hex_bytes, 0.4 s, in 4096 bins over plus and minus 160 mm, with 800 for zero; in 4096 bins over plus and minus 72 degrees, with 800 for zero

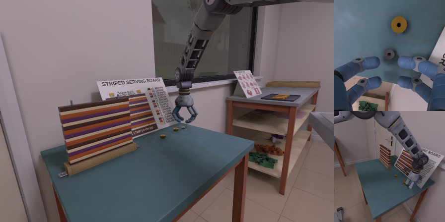R 85 262 842, 0 100 -1, -86 0 51, 26, tips 19 -21 130, 18 21 131, -18 21 130, -18 -21 130. Base. Camera 1132, -1 23 97, 100 4 0

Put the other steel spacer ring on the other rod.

800803960800800800CB3800800800800800800800800800800800800800800800
